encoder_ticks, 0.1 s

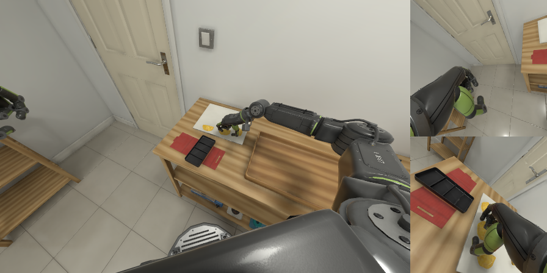R joints 63 56 -77 89 89 -44 -23, 527 -244 54, 1 1 -100, 66 75 1, 27, tips 16 17 109, 16 76 109, 6 44 73, -10 40 65, -21 39 58. L joints -2 111 29 121 98 -71 41, 402 331 376, 1 1 -100, -100 0 -1, 15, tips 17 -26 107, 18 -68 108, 6 -43 74, -10 -40 66, -22 -39 60. Torso joints 449. Base. Head -14 50. Camera 97 -18 594, 62 -16 -77, -24 -97 0
2766,2689,1168,3063,3064,1546,1788,27,16,17,109,16,76,109,6,44,73,-10,40,65,-21,39,58,2025,3309,2374,3419,3159,1236,2512,15,17,-26,107,18,-68,108,6,-43,74,-10,-40,66,-22,-39,60,449,0,0,2048,1889,2616

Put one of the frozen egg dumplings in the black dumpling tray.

2760,2701,1194,2981,3162,1516,1642,29,16,16,107,15,78,108,6,44,75,-9,40,66,-21,39,60,2025,3310,2374,3418,3161,1235,2511,15,17,-25,107,18,-68,108,6,-43,75,-10,-40,66,-21,-39,60,449,0,0,2048,1891,2616
